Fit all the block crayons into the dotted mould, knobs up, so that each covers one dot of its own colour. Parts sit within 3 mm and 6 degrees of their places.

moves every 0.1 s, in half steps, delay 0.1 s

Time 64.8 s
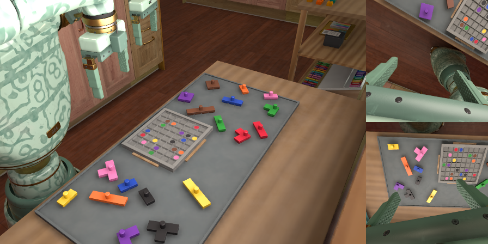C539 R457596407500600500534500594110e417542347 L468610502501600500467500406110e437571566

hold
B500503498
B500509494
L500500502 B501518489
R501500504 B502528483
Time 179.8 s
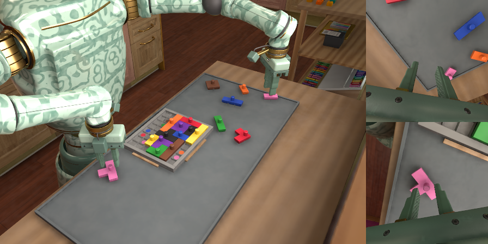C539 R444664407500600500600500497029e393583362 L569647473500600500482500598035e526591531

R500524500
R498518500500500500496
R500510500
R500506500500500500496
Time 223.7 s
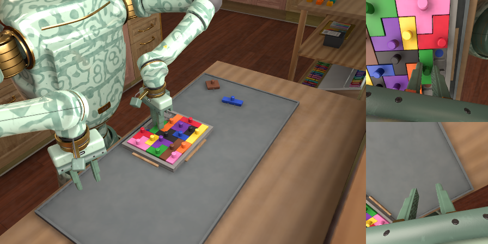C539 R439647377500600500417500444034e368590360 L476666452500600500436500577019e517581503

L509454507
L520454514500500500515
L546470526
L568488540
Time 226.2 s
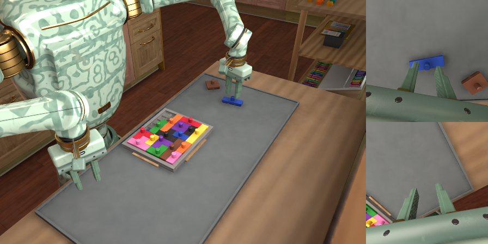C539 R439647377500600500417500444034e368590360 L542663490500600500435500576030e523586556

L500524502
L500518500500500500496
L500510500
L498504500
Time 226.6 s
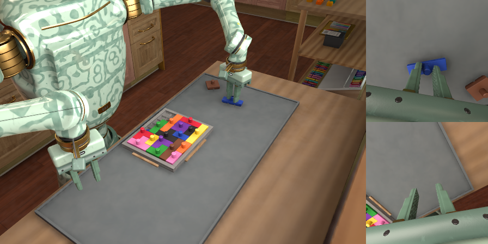C539 R439647377500600500417500444034e368590360 L542668490500600500435500576021e524588556

hold
hold
L498506500500500500496
hold
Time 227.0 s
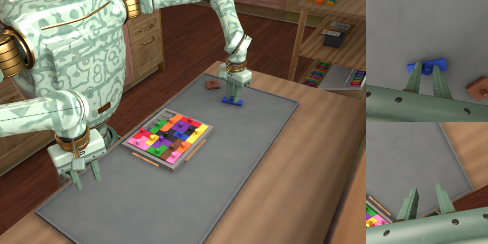C539 R439647377500600500417500444034e368590361 L542668490500600500435500576018e524588556

L498504500500500502496
hold
L498504500500500502496
hold
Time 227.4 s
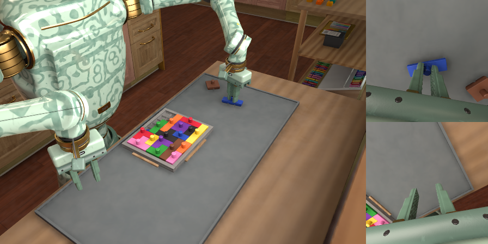C539 R439647377500600500417500444034e368590360 L542668490500600500435500576013e524588556

L498506502500500500497
hold
L498504502500500502497
hold
hold
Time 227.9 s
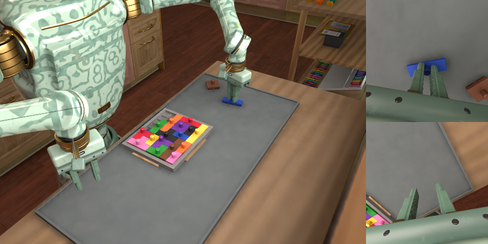C539 R439647377500600500417500444034e368590360 L542668490501600500435501576013e524588556

L498494500
L498480500
L494458499500496500500
L483446494500490500500
L457444481500476500500
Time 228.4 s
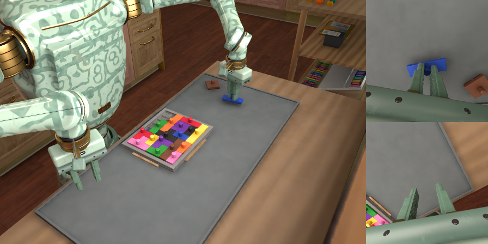C539 R439647377500600500417500444034e368590360 L542664490500600500435500576012e523587557

L431452468502462500500
L412470459502450502500
L403486454500444502500
L399496452500444500500e503462441
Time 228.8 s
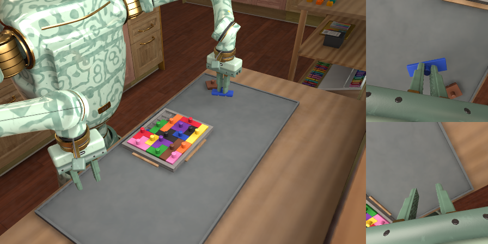C539 R439647377500600500417500444034e368590360 L529654484501600500418501557012e523580553

L397498453502444500500
L397498453500442500500
L399500454500442502500
L401498454500442502500
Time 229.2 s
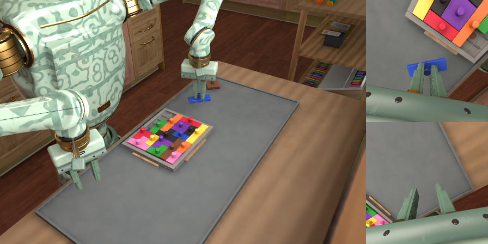C539 R439647377500600500417500444034e368589361 L508654474501600500402501520012e523572539

L399500452500442500500
L399502452500442500500
L401504452500444500500
L410510457498450500500
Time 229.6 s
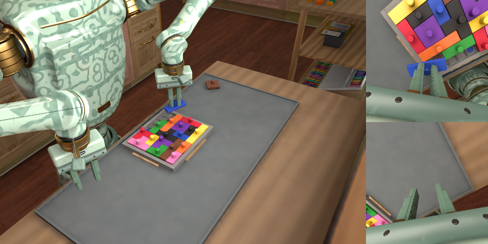C539 R439647377500600500417500444034e368589361 L488654464501600501402501479012e519566519

L425514463498458500500
L450514474498470502500
L472512485498484502500
hold
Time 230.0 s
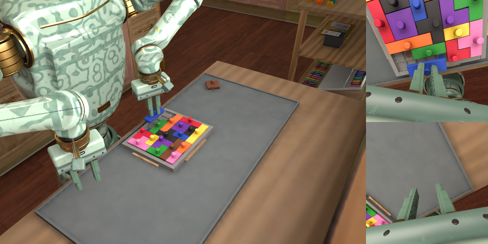C539 R439647377500600500417500444034e368589361 L472657456501600500413501451012e511563502

L498502500500498500500
hold
hold
L500508500498502500500
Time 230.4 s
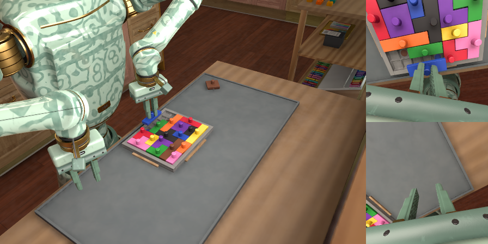C539 R439647377500600500417500444034e368589361 L471658456500600500414500448012e511563501

L500518500
L498524502500502500500
L498522502
L500516502
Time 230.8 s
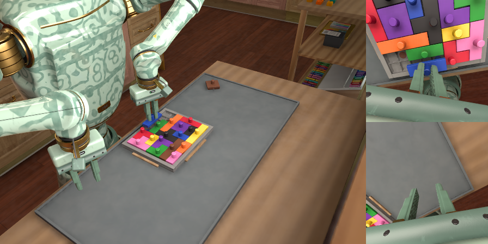C539 R439647377500600500417500444034e368589361 L471661455500600500414500449012e511565500

L500512500
L500510498
L501508496
L500508498
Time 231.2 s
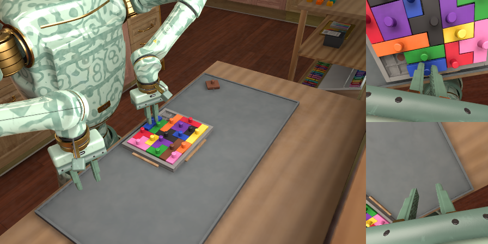C539 R439647377500600500417500444034e368589361 L471664455500600500414500450012e511568499

L498508500
L498506502
hold
hold
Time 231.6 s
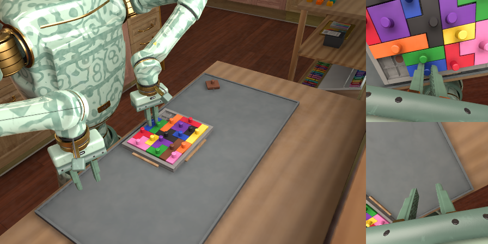C539 R439647377500600500417500444034e368589361 L471666455500600500413500450012e511569498

L500502502500500500506
hold
hold
hold
hold
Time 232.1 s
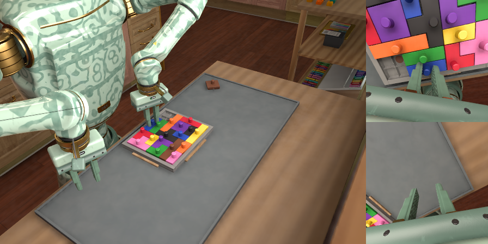C539 R439647377500600500417500444034e368589361 L471666455500600499413500450018e511569498

hold
L500484500
L500466502
L507452509
L517454522500500500516
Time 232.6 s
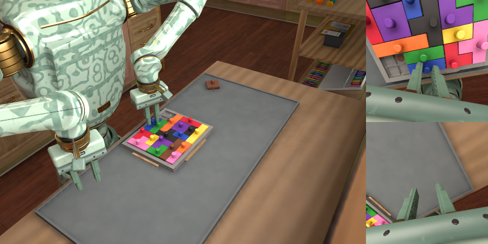C539 R439647377500600500417500444034e368589361 L471663455500600499414500450018e511567499

L538470546
L557488567
L569498582502502502500
L571500586
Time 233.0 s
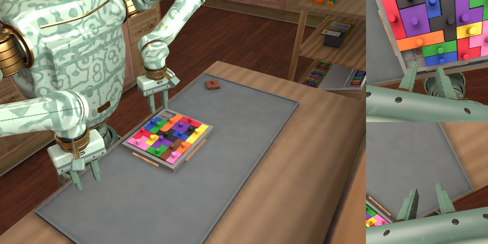C539 R439647377500600500417500444034e368589361 L478656464500600499414500450034e516562512

L572500588500502500500e529522631
L574500587e522544640
L574500587e512560646
L574500587e496568646
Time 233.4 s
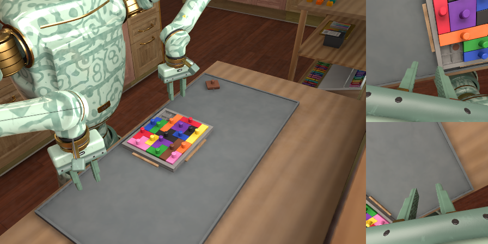C539 R439647377500600500417500444034e368589361 L494656481499600499413499451034e522567539

L576500587502502498500e479560636
L575500585e467552623
L576502587e456546614
L574508587
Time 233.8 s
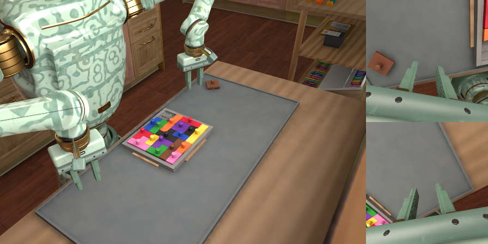C539 R439647377501600500417500444034e368589361 L509656499500600499412499452034e518579568

L568516578502502500500
L559526565
L540526543
L521520526
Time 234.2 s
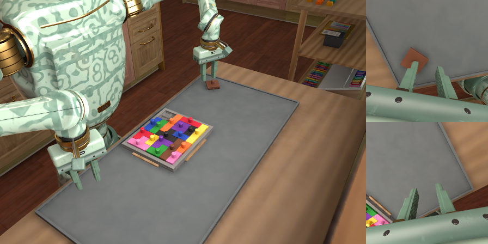C539 R439647377500600500417500444034e368589361 L523659516499600500412499452034e509587585

L507510511500500498500
hold
hold
hold
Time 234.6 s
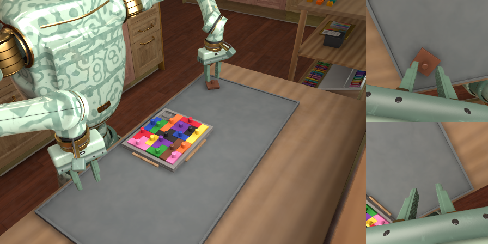C539 R439647377500600500417500444034e368589361 L525662519500600500412500453034e508589587

L502510502500500500496
L502520504
L502526504500500500496
L500524502
